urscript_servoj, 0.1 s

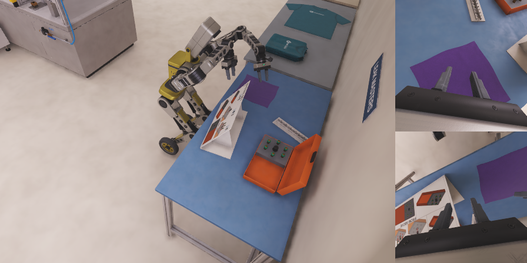R joints 138 22 -89 99 -61 101 -90, 356 -54 211, 32 -7 -95, 20 98 0, 44. L joints 124 51 -110 100 -72 55 6, 535 166 104, 49 -41 -77, -65 -76 0, 44. Torso joints 236. Base. Camera 729 -1312 1218, -26 57 -78, 88 48 6
servoj([2.4151, 0.3899, -1.5531, 1.7326, -1.0719, 1.7628, -1.5765]) # right
rq_move(152) # right
servoj([2.1722, 0.8923, -1.9218, 1.7383, -1.2628, 0.9571, 0.1115]) # left
rq_move(154) # left
set_torso([0.236])
set_base([0.000, 0.000, 0.0000])

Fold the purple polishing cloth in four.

servoj([2.3686, 0.2795, -1.6429, 1.6218, -1.0884, 1.7449, -1.3829]) # right
servoj([2.1312, 0.8748, -1.8690, 1.5984, -1.1115, 1.1269, -0.1926]) # left
